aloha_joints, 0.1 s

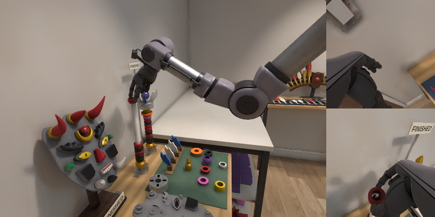R joints 34 5 89 -5 -83 54, 660 -325 336, 27 33 -91, 67 -74 -6, 21, tips 14 20 124, 22 67 126, 5 45 62, -12 43 56, -28 40 51. L joints 25 25 92 25 -80 1, 592 425 282, 0 0 -100, -100 0 0, 96, tips 15 12 123, 26 -105 124, 5 -106 125, -16 -106 122, -40 -102 103. Torso joints 650. Base. Camera 307 264 500, 35 -89 -30, -94 -34 -6
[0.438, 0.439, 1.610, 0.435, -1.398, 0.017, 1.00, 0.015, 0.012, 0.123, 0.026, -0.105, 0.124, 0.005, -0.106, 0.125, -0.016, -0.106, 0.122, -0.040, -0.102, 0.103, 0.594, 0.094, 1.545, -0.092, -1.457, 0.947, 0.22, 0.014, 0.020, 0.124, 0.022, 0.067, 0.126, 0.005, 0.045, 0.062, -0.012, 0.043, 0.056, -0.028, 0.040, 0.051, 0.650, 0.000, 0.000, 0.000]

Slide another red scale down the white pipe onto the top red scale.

[0.437, 0.439, 1.610, 0.436, -1.398, 0.017, 1.00, 0.015, 0.012, 0.123, 0.026, -0.105, 0.124, 0.005, -0.106, 0.125, -0.016, -0.106, 0.122, -0.040, -0.102, 0.103, 0.553, 0.091, 1.509, -0.097, -1.381, 0.958, 0.06, 0.018, 0.038, 0.120, 0.021, 0.050, 0.120, 0.005, 0.045, 0.063, -0.012, 0.042, 0.056, -0.027, 0.040, 0.051, 0.650, 0.000, 0.000, 0.000]
